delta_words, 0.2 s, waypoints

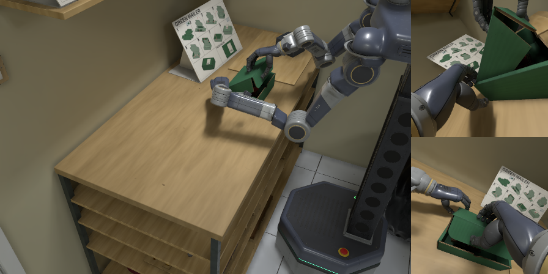R 213 798 1394, -31 94 -11, -85 -22 48, 47, tips 15 15 124, 21 77 125, 4 77 126, -12 78 122, -28 80 109. L 79 895 1375, 1 87 50, -2 50 -87, 46, tips 15 -16 125, 21 -78 125, 4 -77 125, -12 -78 122, -28 -79 109. Base. Camera 1762, 0 64 77, 100 0 0

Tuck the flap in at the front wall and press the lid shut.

R left 5 down 5 away 2 tipleft 1 close 3t500502500i500500500m500501500r500500500l500500500 L down 1 tipaway 0 close 1t500501499i500501500r500500500l500500500 B500500500
